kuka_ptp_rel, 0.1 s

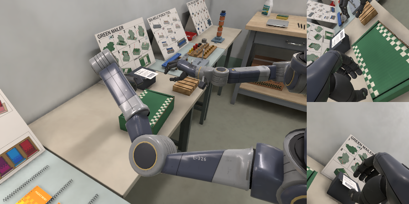R joints 76 68 -101 109 -22 -34 88, 593 -272 931, 76 2 -65, 65 4 76, 26, tips 15 27 124, 21 68 125, 4 69 125, -12 70 122, -27 72 110. L joints 4 79 -40 43 72 -86 -57, 637 6 937, 11 1 -99, -10 99 0, 30, tips 15 -25 125, 21 -69 125, 4 -69 126, -12 -70 122, -27 -72 109. Torso joints 475. Base. Camera 211 514 1402, 42 -69 -59, -86 -52 0

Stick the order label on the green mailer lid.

R: PTP_REL {A1 -1.24, A2 -2.77, A3 2.48, A4 -4.93, A5 -3.62, A6 3.76, A7 1.07}
R: GRIP(29.4)
L: PTP_REL {A1 0.15, A2 0.16, A3 -0.17, A4 -0.11, A5 0.26, A6 -0.02, A7 -0.10}
L: GRIP(29.4)
